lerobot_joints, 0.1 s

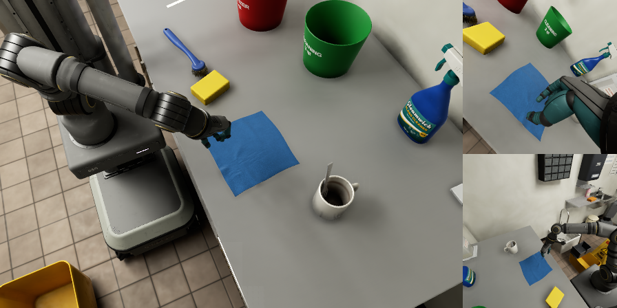R joints 24 21 70 94 6 60 -58, 360 296 106, 2 -11 -99, -11 99 -11, 15, tips 13 20 105, 12 59 105, 5 37 62. Torso joints 472. Camera 784 173 842, -45 17 -88, 40 92 -2
{"j1.pos": 24.1, "j2.pos": 20.7, "j3.pos": 69.8, "j4.pos": 94.4, "j5.pos": 6.3, "j6.pos": 59.7, "j7.pos": -57.7, "grip.pos": 18, "thumb_x.pos": 13.1, "thumb_y.pos": 20.5, "thumb_z.pos": 104.6, "index_x.pos": 12.4, "index_y.pos": 58.7, "index_z.pos": 104.8, "middle_x.pos": 5.4, "middle_y.pos": 36.8, "middle_z.pos": 62.4, "t1.pos": 471.9}

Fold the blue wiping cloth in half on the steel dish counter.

{"j1.pos": 23.6, "j2.pos": 21.3, "j3.pos": 69.3, "j4.pos": 95.0, "j5.pos": 5.8, "j6.pos": 58.8, "j7.pos": -57.8, "grip.pos": 18, "thumb_x.pos": 13.2, "thumb_y.pos": 20.2, "thumb_z.pos": 104.6, "index_x.pos": 12.7, "index_y.pos": 58.4, "index_z.pos": 105.0, "middle_x.pos": 5.3, "middle_y.pos": 36.5, "middle_z.pos": 62.6, "t1.pos": 471.9}
